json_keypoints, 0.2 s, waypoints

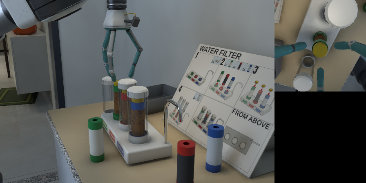R 491 -189 187, 0 0 -100, -100 10 1, 64, tips 0 -38 200, 33 20 199, -33 19 199. Base. Camera 235 -1075 409, 32 90 -29, 94 -34 -1
{"arm": {"points": [491.4, -189.1, 307.2, 532.4, -192.8, 186.9, 449.1, -184.7, 187.4], "thumb": [0.0, -38.3, 199.5], "index": [32.9, 19.7, 199.2], "middle": [-32.7, 19.4, 199.2]}, "base": [0.0, 0.0, 0.000]}

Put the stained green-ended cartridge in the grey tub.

{"arm": {"points": [491.7, -190.0, 304.8, 532.9, -194.3, 184.6, 449.2, -185.8, 185.1], "thumb": [0.0, -38.3, 199.6], "index": [33.3, 20.0, 199.3], "middle": [-33.1, 19.5, 199.2]}, "base": [0.1, 0.1, 0.000]}
